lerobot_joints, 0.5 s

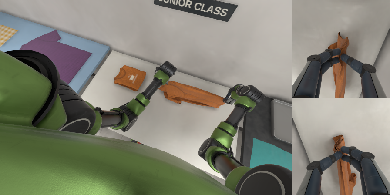R joints 17 13 92 13 -65 161, 602 -360 163, 3 0 -100, -100 -1 -3, 0, tips 0 -6 141, 12 7 144, -12 6 144. L joints -20 12 93 -14 -66 -159, 590 67 163, 3 0 -100, 100 1 3, 0, tips 0 7 141, 12 -10 145, -12 -9 144. Torso joints 748. Base. Camera 90 21 930, 38 16 -91, 38 -93 0
{"right_j1.pos": 17.5, "right_j2.pos": 13.2, "right_j3.pos": 91.8, "right_j4.pos": 13.1, "right_j5.pos": -65.3, "right_j6.pos": 160.8, "right_grip.pos": 0, "right_thumb_x.pos": 0.0, "right_thumb_y.pos": -5.9, "right_thumb_z.pos": 140.7, "right_index_x.pos": 11.5, "right_index_y.pos": 7.1, "right_index_z.pos": 143.5, "right_middle_x.pos": -11.5, "right_middle_y.pos": 6.4, "right_middle_z.pos": 143.6, "left_j1.pos": -19.5, "left_j2.pos": 12.2, "left_j3.pos": 93.1, "left_j4.pos": -14.2, "left_j5.pos": -66.0, "left_j6.pos": -158.9, "left_grip.pos": 0, "left_thumb_x.pos": 0.0, "left_thumb_y.pos": 6.9, "left_thumb_z.pos": 141.2, "left_index_x.pos": 11.5, "left_index_y.pos": -9.6, "left_index_z.pos": 144.5, "left_middle_x.pos": -11.5, "left_middle_y.pos": -8.8, "left_middle_z.pos": 144.4, "t1.pos": 747.7, "forward.pos": 0.0, "left.pos": 0.0, "turn_left.pos": 0.0}

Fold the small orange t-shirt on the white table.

{"right_j1.pos": 17.2, "right_j2.pos": 15.4, "right_j3.pos": 91.5, "right_j4.pos": 13.3, "right_j5.pos": -66.0, "right_j6.pos": 161.4, "right_grip.pos": 0, "right_thumb_x.pos": 0.0, "right_thumb_y.pos": 12.5, "right_thumb_z.pos": 130.1, "right_index_x.pos": 11.5, "right_index_y.pos": -8.8, "right_index_z.pos": 135.8, "right_middle_x.pos": -11.5, "right_middle_y.pos": -9.3, "right_middle_z.pos": 135.6, "left_j1.pos": -19.0, "left_j2.pos": 14.6, "left_j3.pos": 92.6, "left_j4.pos": -14.2, "left_j5.pos": -66.9, "left_j6.pos": -159.8, "left_grip.pos": 0, "left_thumb_x.pos": 0.0, "left_thumb_y.pos": -13.2, "left_thumb_z.pos": 129.2, "left_index_x.pos": 11.5, "left_index_y.pos": 9.4, "left_index_z.pos": 135.3, "left_middle_x.pos": -11.5, "left_middle_y.pos": 8.8, "left_middle_z.pos": 136.1, "t1.pos": 747.7, "forward.pos": 0.0, "left.pos": 0.1, "turn_left.pos": 0.0}
